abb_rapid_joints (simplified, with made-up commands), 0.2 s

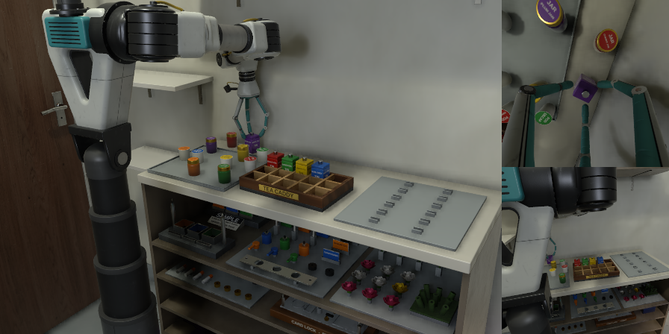R joints 83 9 -102 66 86 -74 75, 685 2 73, 5 0 -100, 96 -28 5, 57, tips 0 -35 199, 30 17 199, -30 17 199. Torso joints 499. Base. Camera -754 -974 604, 77 53 -36, 55 -83 -4
MoveAbsJ [82.7,9.4,-101.6,66.5,85.6,-74.2,75.2], v10, fine, tool0;
g_MoveTo 56.5;
Set_thumb [0.0,-34.7,199.5];
Set_index [29.7,17.4,199.5];
Set_middle [-30.3,17.3,199.4];
Set_torso [499.0];
Set_base [0.0,0.0,0.0];

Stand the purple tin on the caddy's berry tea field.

MoveAbsJ [82.2,9.4,-101.9,66.4,85.1,-73.6,75.3], v40, fine, tool0;
g_MoveTo 43.8;
Set_thumb [0.0,-29.3,199.5];
Set_index [25.3,14.4,199.5];
Set_middle [-25.8,14.8,199.4];
Set_base [0.0,0.1,0.0];
